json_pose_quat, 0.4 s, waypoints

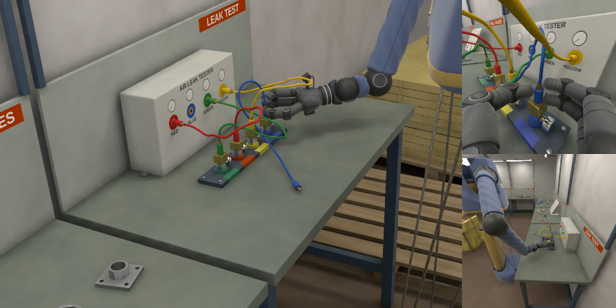R 648 -398 94, 87 48 -11, 48 -87 1, 16, tips 0 -20 158, 15 17 159, -15 19 159. Base. Camera 141 1365 852, 30 -85 -44, -95 -30 -7
{"arm": {"position": [0.648, -0.398, 0.094], "rotation": [0.165, -0.720, -0.188, -0.647], "gripper": 0.016, "thumb": [0.000, -0.020, 0.158], "index": [0.015, 0.017, 0.159], "middle": [-0.015, 0.019, 0.159]}, "base": [0.000, 0.000, 0.000]}

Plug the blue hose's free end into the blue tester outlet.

{"arm": {"position": [0.631, -0.408, 0.099], "rotation": [0.161, -0.722, -0.191, -0.645], "gripper": 0.026, "thumb": [0.000, -0.025, 0.159], "index": [0.015, 0.022, 0.160], "middle": [-0.015, 0.024, 0.160]}, "base": [0.000, 0.000, -0.001]}
